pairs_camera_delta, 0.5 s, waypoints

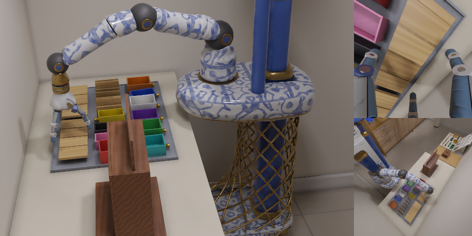R -399 35 1942, 1 87 50, -99 7 -12, 142, tips 0 -82 147, 71 41 147, -71 41 147. Base. Camera 1871, -3 -86 -50

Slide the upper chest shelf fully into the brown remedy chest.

position x=+4 y=+27 z=+12 rotation rx=-0.1 ry=-0.1 rz=+0.1 index index_x=+0 index_y=+0 index_z=+0 middle middle_x=+0 middle_y=+0 middle_z=+0 | base forward=+0 left=+0 turn_left=+0.0
